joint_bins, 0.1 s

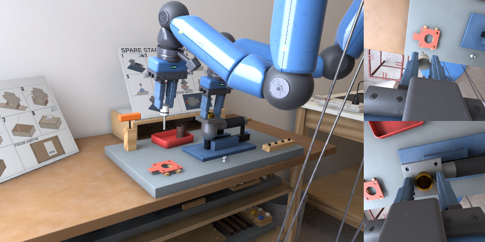R joints -42 16 88 -8 -95 42, 460 85 170, 19 0 -98, -3 -100 0, 43. L joints 18 -6 127 4 -110 -17, 401 303 238, 20 -1 -98, -2 -100 0, 23. Torso joints 845. Base. Camera -310 746 419, 79 -56 -27, -57 -82 2

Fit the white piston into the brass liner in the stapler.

128 128 128 128 128 128 135 128 128 128 128 128 128 0 128 128 128 128
